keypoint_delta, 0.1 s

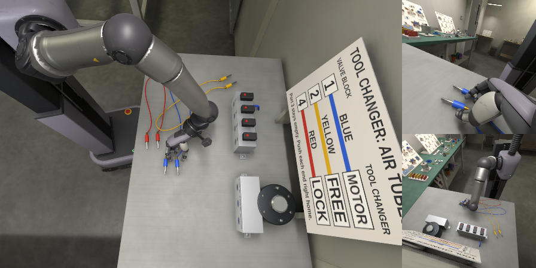R -48 680 164, 1 82 -58, -100 1 -1, 15, tips 12 20 104, 13 58 106, 5 36 62, -9 34 55. Base. Camera 705, 5 93 35, 100 -5 0

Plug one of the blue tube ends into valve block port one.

R500484520495500500504500500t500501500i500500500m500500500r500500500 B500500500
